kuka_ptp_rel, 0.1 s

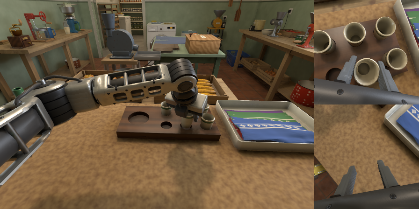R joints 92 79 -73 117 113 -86 -31, 376 -265 934, 12 40 -91, 95 -30 0, 46. L joints 82 21 -79 90 59 -80 53, 557 27 851, 48 -13 -87, -27 -96 0, 43. Torso joints 273. Base. Head 15 33. Camera 126 23 1167, 81 22 -54, 26 -97 0

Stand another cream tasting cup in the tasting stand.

L: PTP_REL {A1 -0.23, A2 0.05, A3 -0.12, A4 0.23, A5 -0.24, A6 0.10, A7 0.22}
L: GRIP(39.5)
